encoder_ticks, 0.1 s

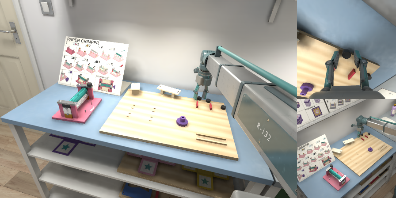R joints 82 84 180 180 0 -84 -21, 167 -807 33, 0 0 -100, -87 -48 0, 44. Torso joints 635. Base. Camera 279 109 529, 17 -84 -52, -97 -23 5
2978,3005,180,180,2046,1092,1813,44,635,0,0,2048

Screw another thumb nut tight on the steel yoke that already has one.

2978,3006,180,180,2046,1091,1813,4,635,0,0,2048
